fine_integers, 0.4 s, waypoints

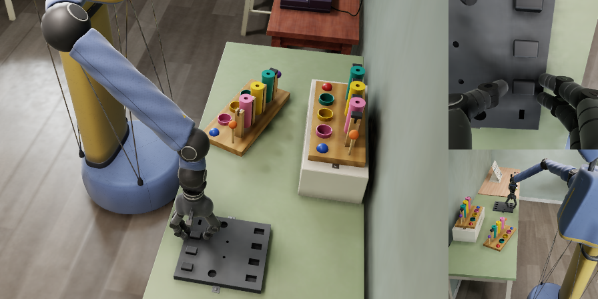R 647 -827 41, 0 0 -100, -100 -10 0, 44, tips 0 -34 177, 15 32 178, -15 32 178. Base. Camera 998 -1731 1353, -20 68 -70, 96 28 1
64743,-82709,4120,-23276,21090,-25,4360,0,-3397,17684,1517,3187,17810,-1517,3240,17811,0,0,0

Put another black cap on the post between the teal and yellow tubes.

64704,-82651,3974,-23255,21082,-38,3175,0,-2667,17686,1517,2557,17817,-1517,2607,17817,2,3,-2
